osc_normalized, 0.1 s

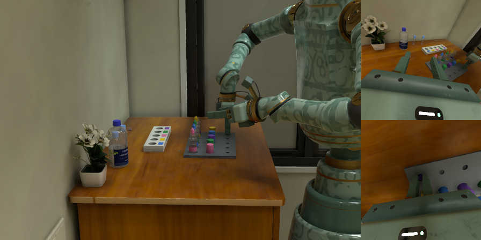R 334 -317 28, -1 0 -100, 19 98 0, 11. L 442 77 197, 70 -68 -21, -70 -71 -1, 52. Base. Camera 666 1384 520, -8 -96 -25, -100 9 -2

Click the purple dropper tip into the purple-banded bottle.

[0.000, 0.000, 0.000, 0.000, 0.000, 0.000, 0.87, 0.000, 0.000, 0.000, 0.000, 0.000, 0.000, 0.06, 0.000, 0.000, 0.000]
